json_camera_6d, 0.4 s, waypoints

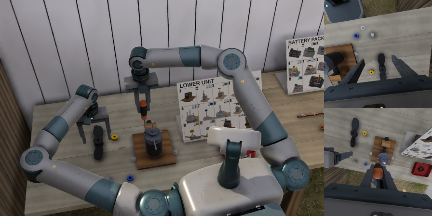R -78 1 1594, 2 71 70, 97 -18 15, 29. L -287 133 1674, 3 71 70, -98 15 -10, 98. Camera 2287, -3 -71 -70
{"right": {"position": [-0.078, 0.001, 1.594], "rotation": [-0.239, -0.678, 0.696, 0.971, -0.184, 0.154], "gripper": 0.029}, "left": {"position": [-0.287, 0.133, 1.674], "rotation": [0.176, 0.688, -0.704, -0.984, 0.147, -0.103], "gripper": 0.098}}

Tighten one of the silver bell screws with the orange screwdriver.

{"right": {"position": [-0.077, -0.001, 1.595], "rotation": [-0.960, -0.180, 0.215, 0.280, -0.676, 0.682], "gripper": 0.000}, "left": {"position": [-0.287, 0.133, 1.674], "rotation": [0.176, 0.688, -0.704, -0.984, 0.147, -0.102], "gripper": 0.098}}
